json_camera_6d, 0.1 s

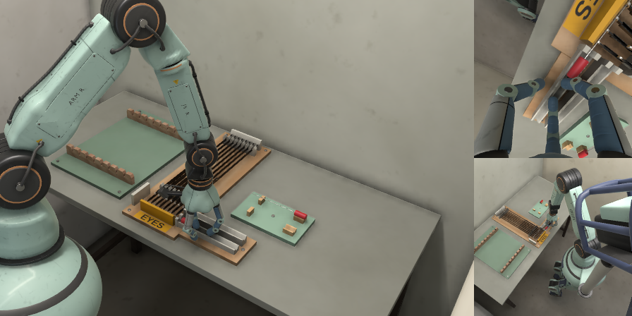R -94 183 1396, -4 82 57, 54 -46 70, 31, tips 0 -24 147, 20 11 147, -21 12 147. Base. Camera 989, 5 -82 -58
{"arm": {"position": [-0.094, 0.183, 1.396], "rotation": [-0.840, -0.339, 0.422, 0.540, -0.465, 0.701], "gripper": 0.031, "thumb": [0.000, -0.024, 0.147], "index": [0.020, 0.011, 0.147], "middle": [-0.021, 0.012, 0.147]}, "base": [0.000, 0.000, 0.000]}

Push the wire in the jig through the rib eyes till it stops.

{"arm": {"position": [-0.100, 0.181, 1.399], "rotation": [-0.840, -0.341, 0.421, 0.540, -0.465, 0.701], "gripper": 0.031, "thumb": [0.000, -0.023, 0.147], "index": [0.021, 0.011, 0.147], "middle": [-0.020, 0.012, 0.147]}, "base": [0.000, 0.000, 0.000]}
